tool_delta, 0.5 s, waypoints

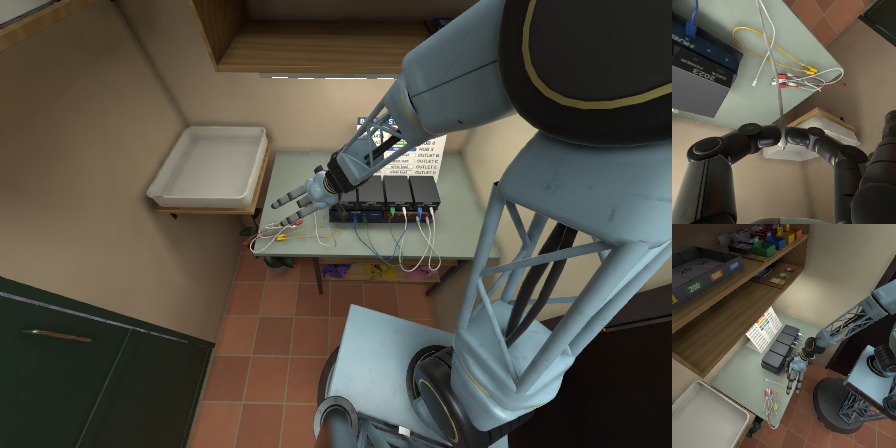R -78 620 508, -40 84 37, -80 -12 -59, 3, tips 0 -15 157, 30 126 156, 0 11 159, -30 126 155. Base. Camera 898, 0 83 55, 100 0 0

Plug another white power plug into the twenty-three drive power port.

R604386566517543551497t500516490i500500500m500475482 B500500500
